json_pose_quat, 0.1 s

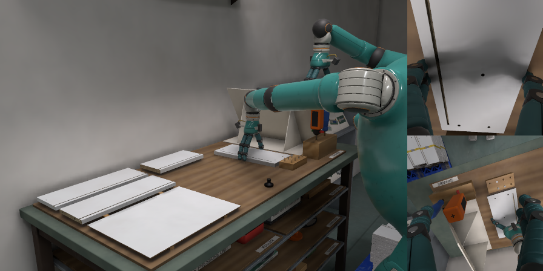R 430 -92 297, 0 0 -100, 0 100 0, 126, tips 0 -75 146, 12 74 147, -12 74 147. L 637 70 25, -1 3 -100, 26 -97 -3, 126, tips 0 79 143, 12 -75 145, -12 -76 146. Base. Camera -491 1111 480, 80 -56 -24, -58 -81 -3
{"right": {"position": [0.430, -0.092, 0.297], "rotation": [0.000, 0.000, -1.000, 0.000], "gripper": 0.126, "thumb": [0.000, -0.075, 0.146], "index": [0.012, 0.074, 0.147], "middle": [-0.012, 0.074, 0.147]}, "left": {"position": [0.637, 0.070, 0.025], "rotation": [0.014, -0.991, -0.130, 0.003], "gripper": 0.126, "thumb": [0.000, 0.079, 0.143], "index": [0.012, -0.075, 0.145], "middle": [-0.012, -0.076, 0.146]}, "base": [0.000, 0.000, 0.000]}

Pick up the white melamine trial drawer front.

{"left": {"position": [0.636, 0.072, 0.052], "rotation": [0.014, -0.990, -0.141, 0.002], "gripper": 0.122, "thumb": [0.000, 0.066, 0.148], "index": [0.012, -0.065, 0.149], "middle": [-0.012, -0.064, 0.150]}}
